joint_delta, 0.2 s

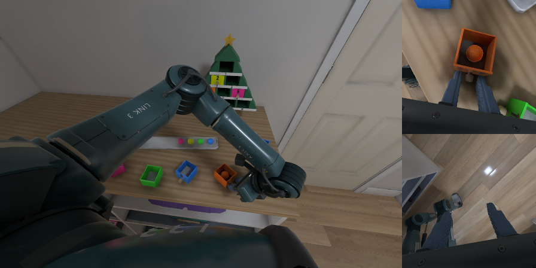R joints 19 125 -42 134 104 -56 36, 248 -420 118, -1 0 -100, -26 -97 1, 60. L joints 93 -1 -118 98 -99 93 -12, 382 42 17, 21 49 -85, 92 -39 0, 26. Torso joints 405. Base. Head 26 43. Camera 104 36 488, 66 32 -68, 44 -90 0

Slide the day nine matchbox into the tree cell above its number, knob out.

L500500500498501501502484 B500500500
